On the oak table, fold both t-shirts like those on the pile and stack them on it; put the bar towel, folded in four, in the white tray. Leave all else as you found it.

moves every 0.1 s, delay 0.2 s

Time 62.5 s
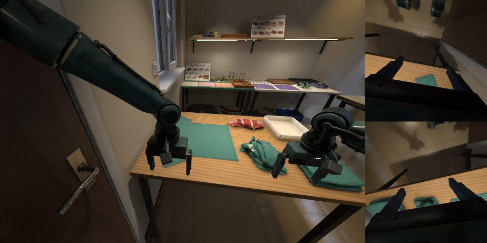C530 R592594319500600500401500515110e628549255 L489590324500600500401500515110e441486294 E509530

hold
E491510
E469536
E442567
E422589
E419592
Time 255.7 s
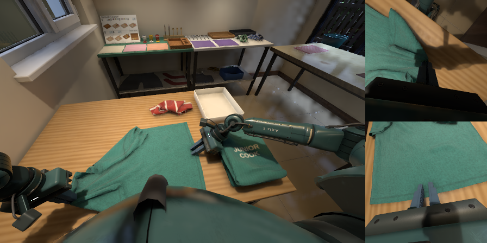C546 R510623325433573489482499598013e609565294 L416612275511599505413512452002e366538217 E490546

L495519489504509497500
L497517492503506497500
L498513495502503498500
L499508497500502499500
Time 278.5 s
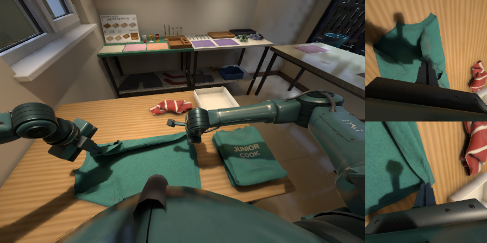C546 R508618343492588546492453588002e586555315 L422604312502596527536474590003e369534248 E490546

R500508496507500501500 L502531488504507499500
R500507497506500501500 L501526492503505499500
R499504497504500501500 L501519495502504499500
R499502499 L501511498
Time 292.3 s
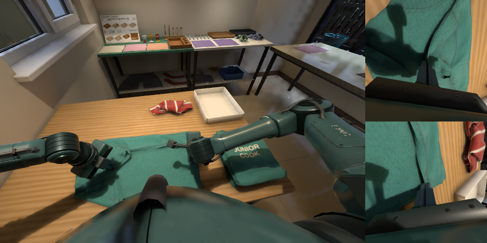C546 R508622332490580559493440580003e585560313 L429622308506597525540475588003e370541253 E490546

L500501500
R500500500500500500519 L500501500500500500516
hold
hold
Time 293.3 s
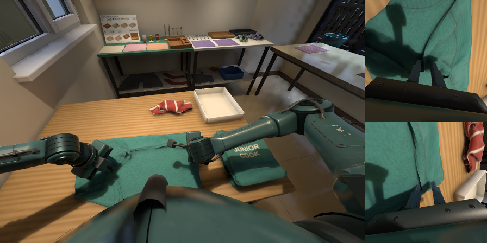C546 R508622332490580559493440580027e585560313 L429622308506597525540475588026e370541253 E490546

R503480478495500499500 L500478489498505501500
R503486477491500499500e500490503 L503485488497509503500
R502492477487500498500e500494502 L506493487496513504500e501493503
R501496477485500497500e498496502 L509496486495515504500
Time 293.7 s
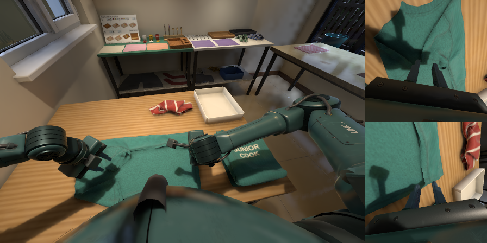C546 R510613324490583555492445583030e586557314 L429611304506597524545476586030e368538248 E490546

R500498476485500497500e496495503 L509497485495515504500
R500499475485500497500 L509499485495514504500
R501501474485500497500 L509500487495514504503
R502504473485501498500 L510502487495514503500
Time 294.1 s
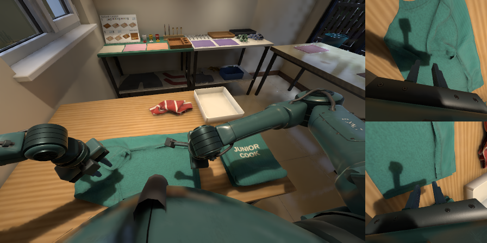C546 R510611313494593535490464593030e585554315 L433610298504599515564486575030e369535250 E490546

R503507471485502498500 L510505487494515502500
R503511470485502498500 L509509488494515502500
R502513470485502498500 L508511489494514503500
R502512475487501498500 L507511491495511502500
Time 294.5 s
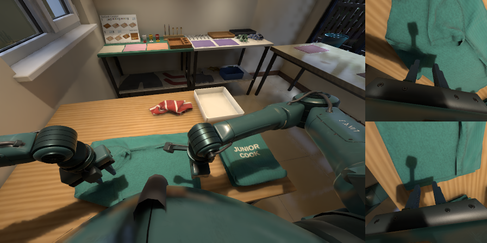C546 R511613301498599514491486599030e584556315 L437611292502600506580494560033e371534255 E490546

R502509482491501498500 L505508493497508501500
R501505490 L503504496
R500502496499500500500
hold
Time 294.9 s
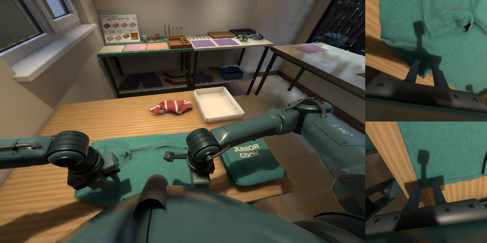C546 R512618291501600497493503600030e583560314 L440615288500600500588500547033e374536261 E490546

hold
R501503500 L500504501499500501500
R502506499 L500508501
R502510499 L500512501499500502500
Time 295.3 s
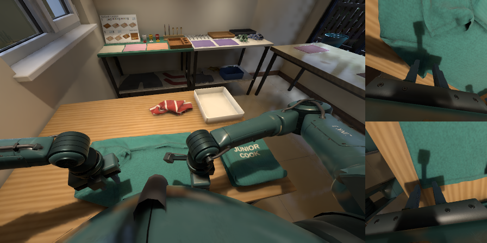C546 R512618291500600497493503600030e583561314 L440615288500600500588500547033e374536261 E490546

R502512498 L499515501499500503500
R502513499 L499517501499500502500
R501512500 L500516501
R500510500 L500513500
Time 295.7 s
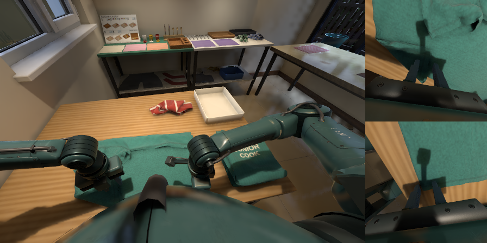C546 R513622290500600497493503600030e584563313 L440621289496600498588504547033e376538265 E490546

R500507500 L500509500
R500504499 L500505500
hold
hold
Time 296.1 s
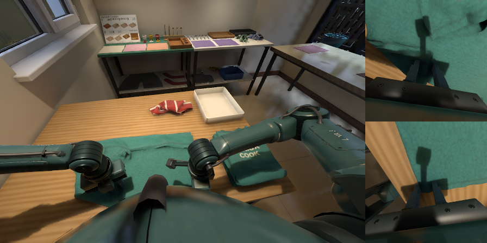C546 R513625290500600497493503600030e584564312 L440626289496600498588504547034e377541267 E490546

R500504501499500500496 L499501500500500500496
R500504502499500500490 L498501499500500500490
R500504502 L497501499
R500504501498500500497 L497501499499500500494
L497501498
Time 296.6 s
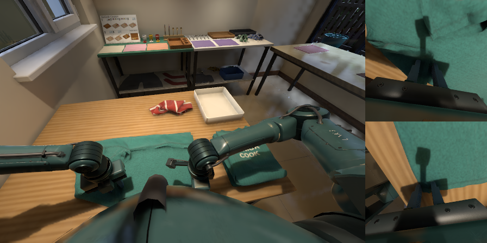C546 R513625291500600498493502600021e584564312 L439626289496600498588504547025e377541266 E490546

R500504502499500500495 L497501498500500500495
L497501498
R500504502499500499494 L497501499500500500493e500498499
R500504503499500500494 L497501499500500500493e499496499
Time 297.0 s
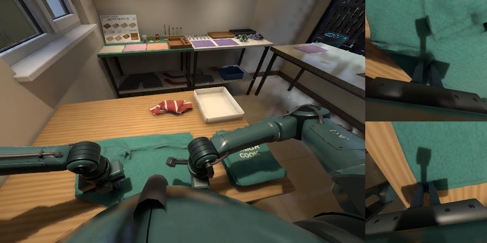C546 R513625292500600497493503600013e584564312 L438626288496600498588505547015e376541265 E490546

R500504502499500500500 L498501499
R500504502499500500495 L497501499500500500495
R500504503 L497501499
L498501499
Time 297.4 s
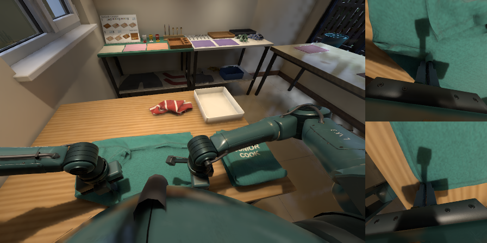C546 R513625293500600497493503600004e584564312 L437626288496600498588504547005e375540264 E490546

hold
hold
L499500499499499500500
R501502501 L498496499498499500500
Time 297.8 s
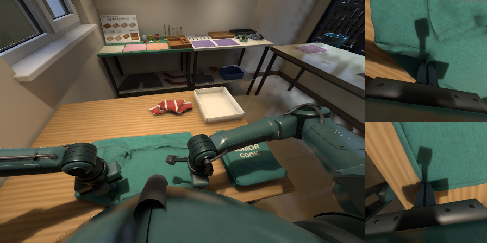C546 R512625293500600496493504600002e585564312 L437626287496600498588504547003e375540264 E490546

R501499502 L498490498497499499500
R500496502e499494502 L497483496495498498500
R500493502501500500500 L495478493493496498500
R499491502501499500500 L493476490490495498500
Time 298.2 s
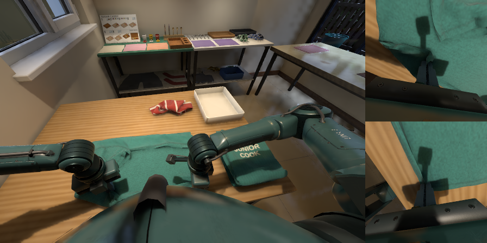C546 R513625293500600496493504600002e585563312 L436623286497600495588505548003e375539262 E490546

R499491503501499500500 L494478488489495497500
R500493504501499500500 L495483489491496497500
R500496503 L496489490493497498500
L498494494496498499500
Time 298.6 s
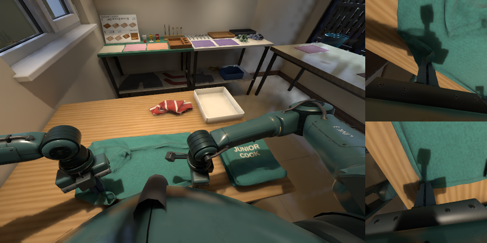C546 R512621294500600498492502600002e584561313 L433613282502598481584509553003e372535257 E490546

hold
hold
R500500500
hold
L500500499
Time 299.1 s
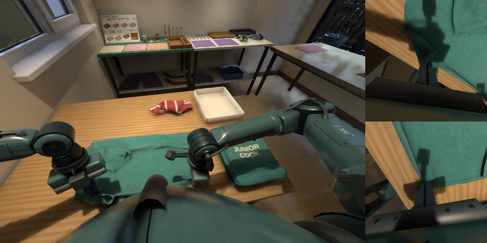C546 R512621295500600498491502600002e585560313 L433611280504597476583510555003e371534254 E490546

R500499500500499500500 L499498491497498500500
R500498501 L497494483493496500500
R499496502500499500500 L496489480490494500500
R499495504500499500500 L497484483489492501500
R499493507499499500500 L498479499495493502500
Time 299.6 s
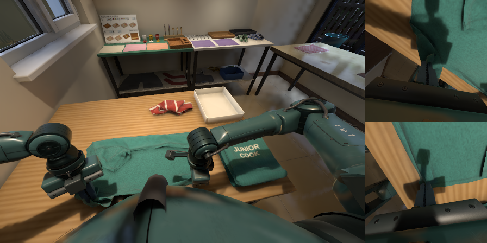C546 R512620295500600498491502600002e585560313 L432609275505595470581514557003e370534252 E490546

R500490509498499500500 L498475516502494503500
R499490511497500499500 L498476527505494503500
R499491512496500499500 L498480532506495503500e505486510
R499493513494500499500 L498484535506494503500
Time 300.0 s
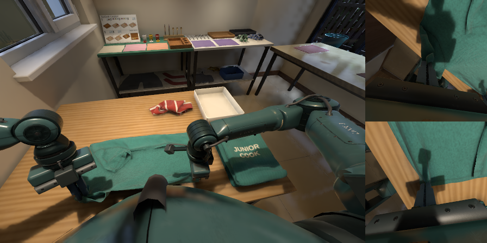C546 R512616298500600496489504599002e585558314 L431599277506594467574518565003e369532250 E490546

R499495514493500499500 L498487536506494503500
R498497514492500499500 L497492537506494502500
R498498515492500498500 L497497537506494503500
R499500515491500498500 L497503537504494503500
